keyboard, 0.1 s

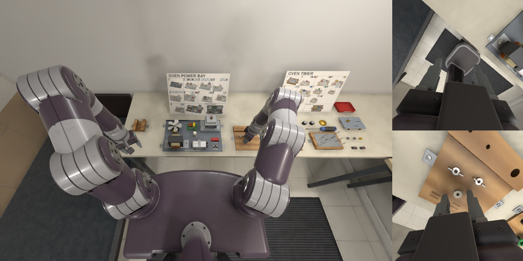R 339 871 425, 0 100 0, 71 0 71, 38. L -329 702 296, 0 100 0, 88 0 47, 64. Base. Camera 909, 0 87 50, 100 0 0

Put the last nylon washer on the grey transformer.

R> f5
